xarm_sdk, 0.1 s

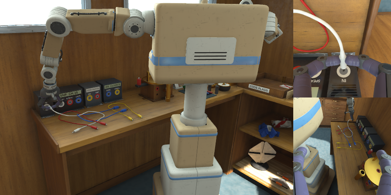R 319 -116 451, -26 86 -44, 93 34 11, 126, tips 0 -74 146, 0 74 147. L 206 711 71, 29 17 -94, -52 86 -1, 5, tips 0 12 129, 0 -10 130. Base. Camera -967 343 562, 93 -11 -35, -11 -99 2
right.set_servo_cartesian([318.8, -116.4, 451.1, 165.8, -63.1, 122.8])
right.set_gripper_position(850)
right.move_thumb(0.0, -74.4, 146.1)
right.move_index(0.0, 73.6, 146.7)
left.set_servo_cartesian([205.7, 710.8, 70.7, -179.4, 19.7, -148.6])
left.set_gripper_position(36)
left.move_thumb(0.0, 12.4, 129.2)
left.move_index(0.0, -9.6, 129.8)
base.move(0.0, 0.0, 0.0)

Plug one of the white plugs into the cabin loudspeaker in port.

right.set_servo_cartesian([318.8, -116.6, 451.1, 165.8, -63.1, 122.8])
left.set_servo_cartesian([219.6, 719.6, 55.3, -179.7, 20.0, -149.1])
left.set_gripper_position(0)
left.move_thumb(0.0, 3.4, 123.9)
left.move_index(0.0, 5.4, 120.7)
base.move(0.2, 0.0, 0.0)
